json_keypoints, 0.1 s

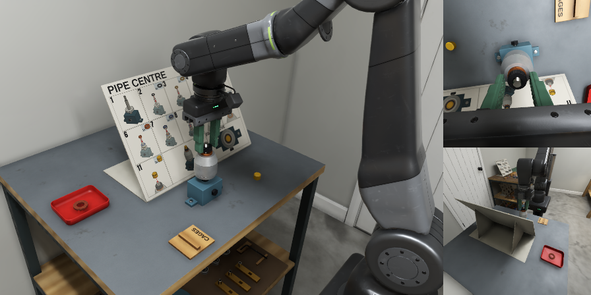R 528 5 154, 0 0 -100, 7 100 0, 36. Base. Camera 12 556 598, 56 -65 -51, -74 -67 5
{"arm": {"points": [528.3, 4.4, 274.2, 526.3, -22.8, 154.0, 530.0, 32.6, 154.3]}, "base": [0.0, 0.0, 0.000]}

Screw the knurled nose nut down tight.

{"arm": {"points": [528.6, 3.9, 273.6, 527.7, -5.5, 153.5, 529.0, 14.4, 153.6]}, "base": [-0.1, -0.2, 0.000]}
